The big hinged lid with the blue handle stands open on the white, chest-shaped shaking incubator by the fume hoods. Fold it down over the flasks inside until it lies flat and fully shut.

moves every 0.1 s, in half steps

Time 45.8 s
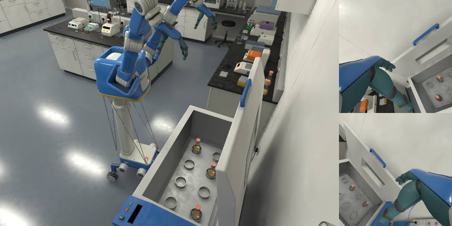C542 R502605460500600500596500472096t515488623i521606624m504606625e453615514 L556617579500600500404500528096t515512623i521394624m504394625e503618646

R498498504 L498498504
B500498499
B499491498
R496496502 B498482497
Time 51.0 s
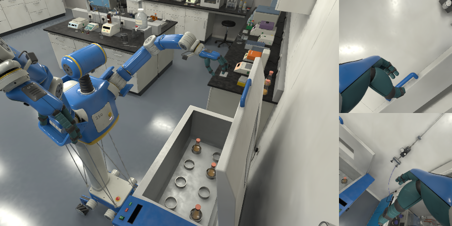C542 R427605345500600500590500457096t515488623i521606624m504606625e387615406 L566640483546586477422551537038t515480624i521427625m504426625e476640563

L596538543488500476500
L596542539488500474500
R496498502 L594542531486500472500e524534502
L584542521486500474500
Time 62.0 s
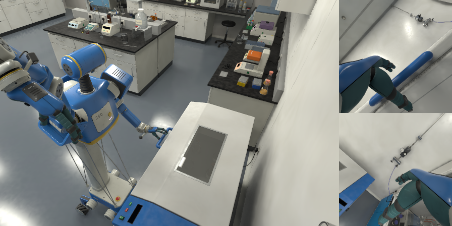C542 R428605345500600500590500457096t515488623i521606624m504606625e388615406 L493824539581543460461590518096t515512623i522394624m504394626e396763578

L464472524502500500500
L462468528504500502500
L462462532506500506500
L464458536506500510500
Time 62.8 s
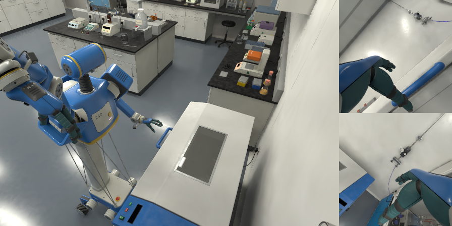C542 R427605346500600500590500457096t515488623i521606624m504606625e388615406 L481812550576554463452584524096t515512623i522394624m504394626e381747590

L492482516502500504500
L494488510
hold
L498496502
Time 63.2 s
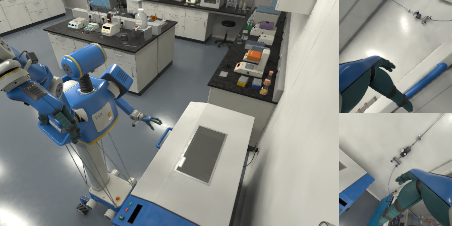C542 R427605346500600500590500457096t515488623i521606624m504606625e388615406 L480809553575556464450583524096t515512623i522394624m504394626e379744592

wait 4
L500500502
hold
hold
hold
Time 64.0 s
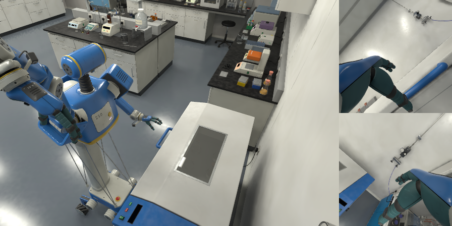C542 R427605346500600500590500457096t515488623i521606624m504606625e388615406 L480809553575555464450583524096t515512623i522394624m504394626e379744592

hold
hold
hold
hold
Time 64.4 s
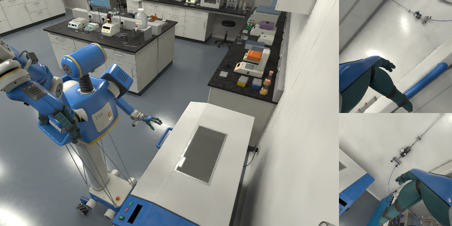C542 R427605346500600500590500457096t515488623i521606624m504606625e388615406 L480809553575555464450583524096t515512623i522394624m504394626e379744592

hold
hold
hold
hold
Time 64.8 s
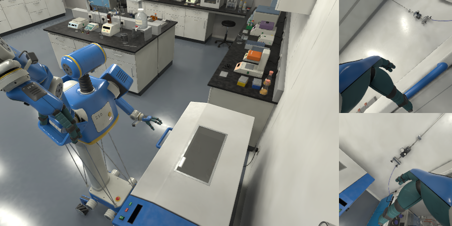C542 R427605346500600500590500457096t515488623i521606624m504606625e388615406 L480809553575555464450583524096t515512623i522394624m504394626e379744592

done
